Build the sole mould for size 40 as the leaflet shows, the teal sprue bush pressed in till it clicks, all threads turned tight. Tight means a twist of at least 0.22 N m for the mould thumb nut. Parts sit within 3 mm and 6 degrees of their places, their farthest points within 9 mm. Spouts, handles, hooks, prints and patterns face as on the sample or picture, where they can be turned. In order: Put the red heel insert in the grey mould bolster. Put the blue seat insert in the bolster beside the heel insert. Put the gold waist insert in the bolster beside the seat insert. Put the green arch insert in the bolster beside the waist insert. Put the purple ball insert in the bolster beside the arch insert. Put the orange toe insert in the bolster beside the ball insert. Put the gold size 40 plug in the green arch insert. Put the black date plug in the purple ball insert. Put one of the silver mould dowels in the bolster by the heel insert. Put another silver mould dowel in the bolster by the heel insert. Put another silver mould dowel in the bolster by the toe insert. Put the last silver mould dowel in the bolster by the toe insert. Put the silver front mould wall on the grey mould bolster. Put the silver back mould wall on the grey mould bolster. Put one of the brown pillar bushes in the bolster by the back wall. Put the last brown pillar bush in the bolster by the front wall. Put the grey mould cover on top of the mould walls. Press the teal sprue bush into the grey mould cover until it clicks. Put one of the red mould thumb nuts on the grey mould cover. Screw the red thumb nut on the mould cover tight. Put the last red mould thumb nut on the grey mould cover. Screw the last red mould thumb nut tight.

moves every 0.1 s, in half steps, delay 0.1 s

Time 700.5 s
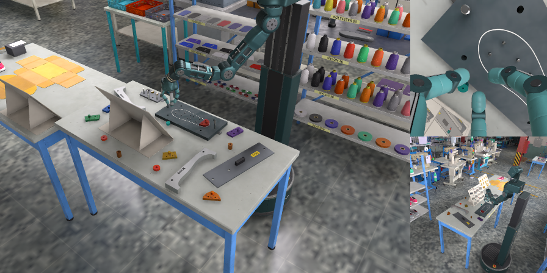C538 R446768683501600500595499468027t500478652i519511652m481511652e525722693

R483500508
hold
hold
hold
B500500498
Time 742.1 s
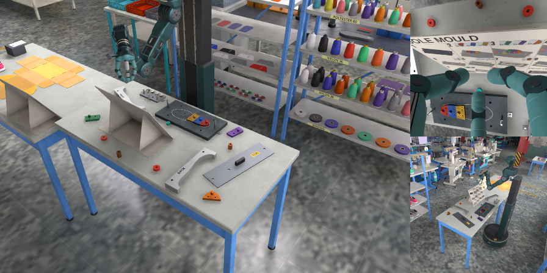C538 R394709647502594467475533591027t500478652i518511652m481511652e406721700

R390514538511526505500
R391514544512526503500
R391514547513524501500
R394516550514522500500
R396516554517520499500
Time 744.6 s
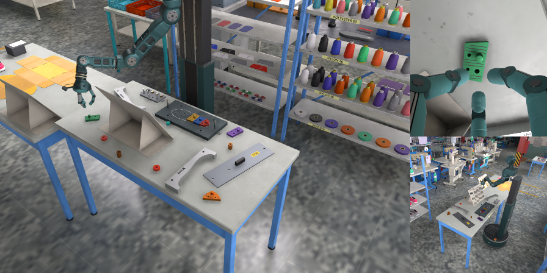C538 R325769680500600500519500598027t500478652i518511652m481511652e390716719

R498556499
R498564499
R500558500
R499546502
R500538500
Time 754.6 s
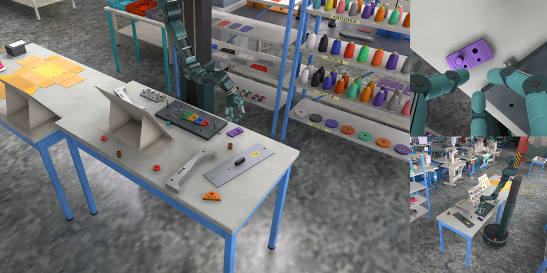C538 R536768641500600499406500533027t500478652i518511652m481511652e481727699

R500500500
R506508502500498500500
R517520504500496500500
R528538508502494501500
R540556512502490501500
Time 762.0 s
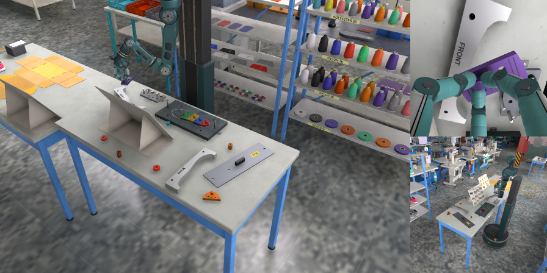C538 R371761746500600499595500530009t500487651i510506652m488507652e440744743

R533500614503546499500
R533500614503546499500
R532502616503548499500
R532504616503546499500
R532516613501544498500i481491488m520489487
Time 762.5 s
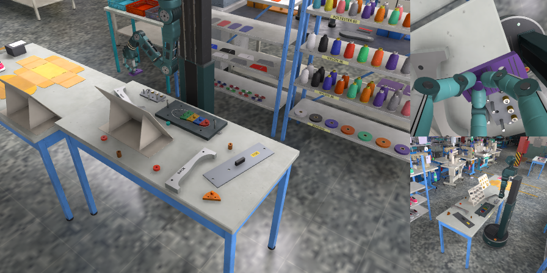C538 R380761776500600500599500488009t500487651i510506652m488507652e442744746

R529538607501538498500i481491489m520489487
R525560587503530499500i481491489m520489487
R518576564503522499500i481491489m520489487
R511576538503514499500i481490488m520489487
R506560520i481491488m520489487
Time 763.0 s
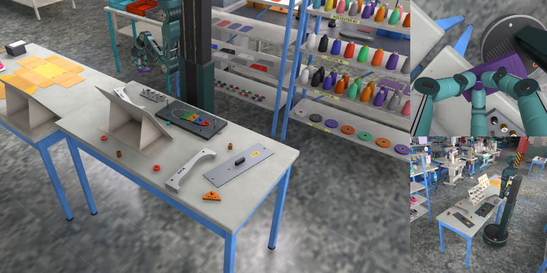C538 R387775798500600499592499461009t500487651i510506652m488507652e444744747

R502538508502502501500i481491488m520489487
R500516504502502501500i481491488m520489487
Ri481491488m520489487
Ri481491488m520489487
Ri481491488m520489487
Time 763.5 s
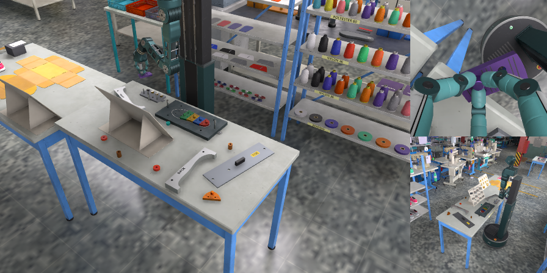C538 R388782800500600500591500458009t500487651i510506652m488507652e445744746

R498494499i481491488m520489487
R500482500i481491488m520489487e500482500
R500464500i481491488m520489487e500464500
R500452500t500513493i481491488m520489487e499454502
R501448498i481491488m520489487e498456503
R500450500i481491488m520489487e498458503
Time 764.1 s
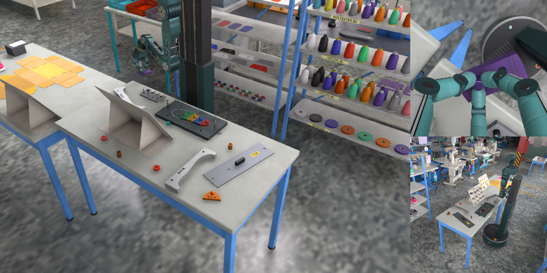C538 R387774800500600500591500458009t500487651i510506652m488507652e445736746

R500460500i481491488m520489487e500458500
R500476500i481491488m520489487e501464498
Ri481491488m520489487
Ri481491488m520489487
Ri481491488m520489487
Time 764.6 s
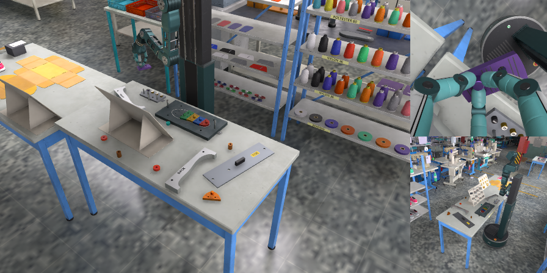C538 R387767800500600500591500458009t500487651i510506652m488507652e445729745

Ri481491488m520489487
Ri481491488m520489487
Ri481491488m520489487 B497500500
R500498500i481491488m520489486 B488500500
Ri481491488m520489486 B475500501
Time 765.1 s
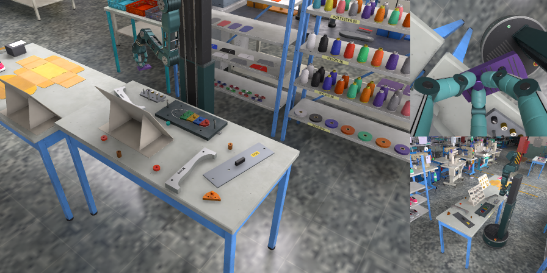C538 R388767801500600501591500458009t500487651i510506652m488507652e447729747

Ri481491488m520490486 B462500503
Ri481491488m520490487 B452500504
Ri481491488m520490487 B443499504
Ri481491488m520490487 B437499504
Ri481491488m520490487 B435499503
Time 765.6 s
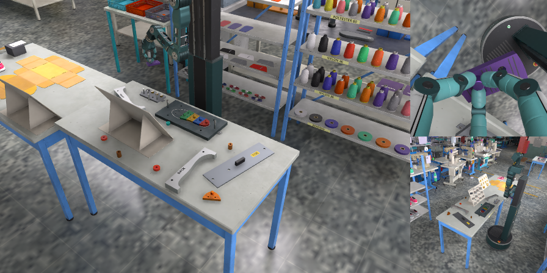C538 R406767820500600500591500459009t500487651i510506652m489507651e464729766

Ri481491488m520490487 B436500501
Ri481491488m520490487 B440500500
Ri481491488m520490487 B445500501
Ri481491488m520490487 B454499501
Ri481491488m520490487 B465500501
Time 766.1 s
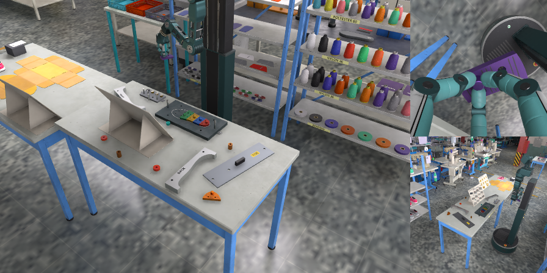C538 R426767843500600500591500459009t500487651i510506652m489507651e484729788

Ri481491488m520490487 B478500499
Ri481491488m520490487 B491500499
Ri480491488m520490487 B499500503
Ri480491488m520490487 B501500508
Ri480491488m520490487 B500500515
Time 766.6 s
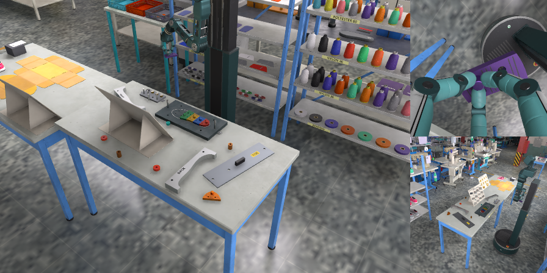C538 R429767845500600500592500460009t500487651i510506652m489507651e488729792

Ri481491488m520490487 B500500522
Ri480491488m520490487 B500500530
Ri480491488m520490487 B500500536
Ri480491488m520490487 B500500542
R498500496i480491488m520490487 B500500548
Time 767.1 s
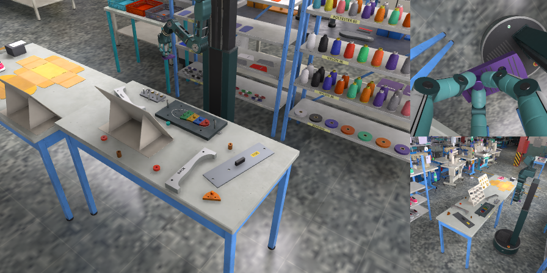C538 R425767837500600500596500471009t500487651i510506652m489507651e490729791

Ri480491488m520490487 B500500554
Ri480491488m520490487 B500500559
Ri480491488m520490487 B500500564
R500498500i480491488m520490487 B499500568
Ri480491488m520490487 B499500573
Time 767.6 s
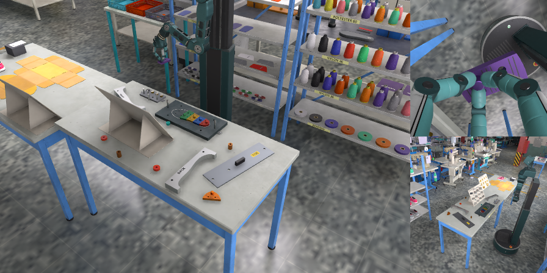C538 R420767818500600500600500493009t500487651i510506652m489507651e493729787

Ri480491488m520490487 B500500577
R500500500500498500500i480491488m520490487 B500500580
Ri480491488m520490487 B500500582
R502498499i480491488m520490487 B500500584
Ri480491488m520490487 B500500586
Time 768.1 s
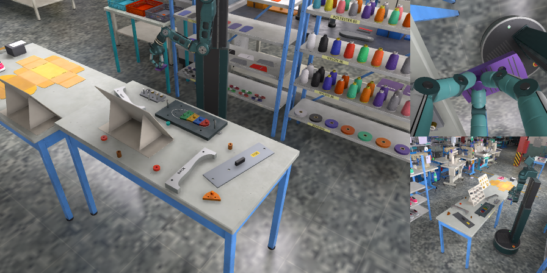C538 R419767792500600500597500523009t500487651i510506652m489507651e498729784

Ri480491488m520490487 B500500587
Ri480491488m520490487 B500500588
Ri480491488m520490487 B500500588
Ri480491488m520490487 B500500587
Ri480491488m520490487 B500500586
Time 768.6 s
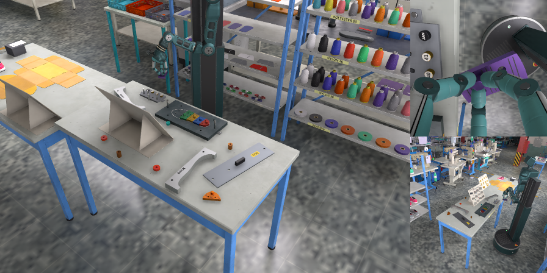C538 R427767765500600500585500553009t500487651i510506652m489507651e504729783

Ri480491488m520490487 B500500584
Ri480491488m520490487 B499500582
Ri480491488m520490487 B499500579
Ri480491488m520490487 B500500577
Ri480491488m520490487 B500500573
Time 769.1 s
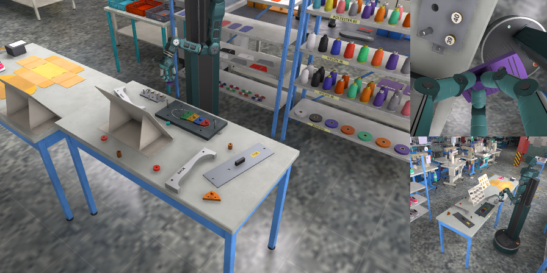C538 R441767744500600500566500575009t500487651i510506652m489507651e510729783

Ri480491488m520490487 B500500568
Ri480491488m520490487 B500500563
Ri480491488m520490487 B500500559
Ri480491488m520490487 B500500554
Ri480491488m520490487 B500500548
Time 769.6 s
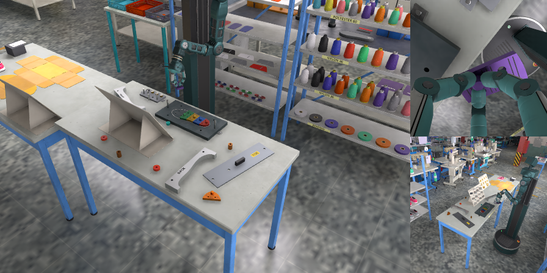C538 R457767730500600500547500588009t500487651i510506652m489507651e515729785

Ri480491488m520490487 B500500541
Ri480491488m520490487 B500500536
R497500501i480491488m520490487 B500500530
Ri480491488m520490487 B500500523
R499498502500502500500i480491488m520490487 B500500516
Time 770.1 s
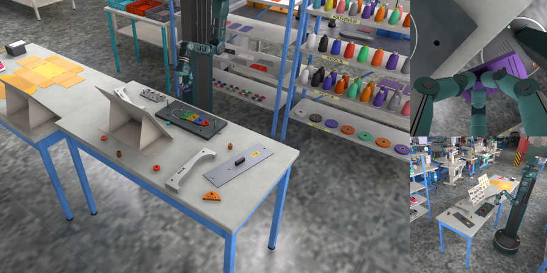C538 R466767725500600500536500593009t500487651i510506652m489507651e517729786

Ri480491488m520490487 B500500509
Ri480491488m520490487 B501500502
R500500500i480491488m520490487 B505500494
Ri480491488m520490487 B512500485
Ri480491488m520490487 B519499475
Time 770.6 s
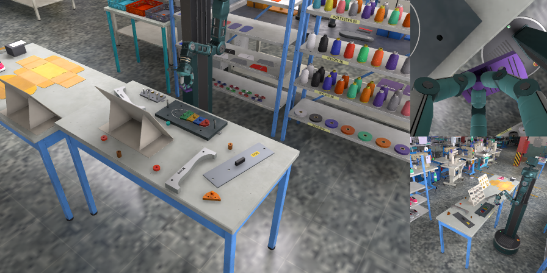C538 R467766724500600500536500593009t500487651i510506652m489507651e519729785

Ri480491488m520490487 B526499466
R502500497i480491488m520490487 B533499460
Ri480491488m520490487 B540498453
Ri480491488m520490487 B546498445
Ri480491488m520490487 B551497439
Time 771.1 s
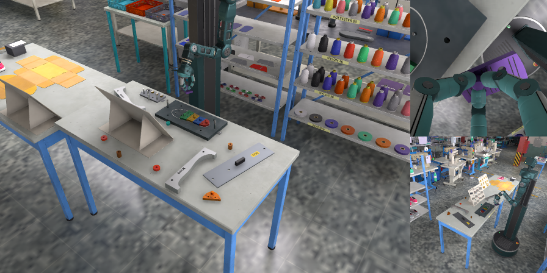C538 R469767719500600500551500586009t500487651i510506652m489507651e529729770

Ri480491488m520490487 B555497434
Ri480491488m520490487 B560496427
Ri480491487m520490487 B564495424
Ri480491487m520491487 B566495421
Ri480491488m520491487 B568495420
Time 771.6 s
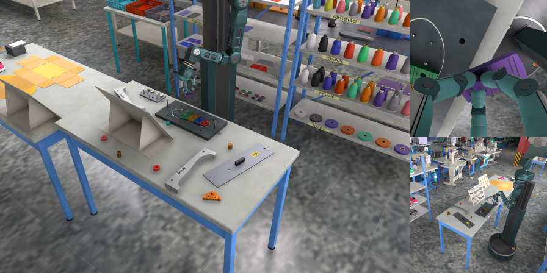C538 R470766709500600500572500570009t500487651i510506652m489507651e542729742

R498500500i480491488m520491487 B570494418
Ri480491488m520491487 B571494416
Ri480491488m520491487 B571494416
Ri480491488m520491487 B569494419
Ri480491488m520491487 B568494420
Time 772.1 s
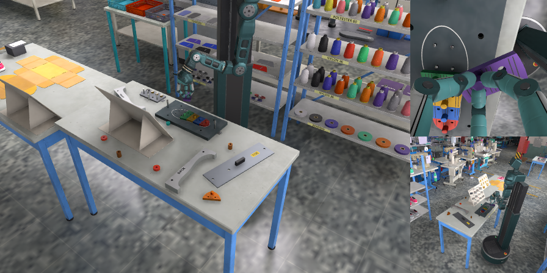C538 R468767697500600500590500544009t500487651i510506652m489507651e547729707

Ri480491488m520491487 B565495423
Ri480491488m520491487 B562495427
Ri480491488m520491487 B559495431
Ri480491488m520491487 B555496436
Ri480491488m520491487 B550496443
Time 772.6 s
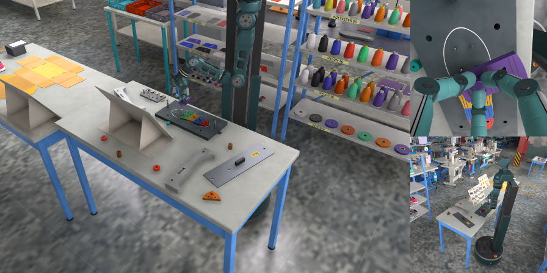C538 R464767688500600500598500518009t500487651i510506652m489507651e542729676

Ri480491487m520491487 B543497449
Ri480491487m520491487 B537497457
Ri480491488m520491487 B531498466
R501498502i480491488m520491487 B525498474
Ri480491488m520491487 B518499483
